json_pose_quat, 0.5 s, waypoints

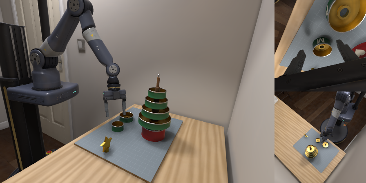R 531 -62 855, 19 -24 -95, 80 60 1, 77. Camera 780 -694 1177, -21 94 -28, 97 24 6
{"arm": {"position": [0.531, -0.062, 0.855], "rotation": [0.141, 0.443, 0.883, -0.067], "gripper": 0.077}}

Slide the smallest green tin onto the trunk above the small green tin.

{"arm": {"position": [0.553, -0.092, 0.826], "rotation": [0.142, 0.443, 0.883, -0.067]}}
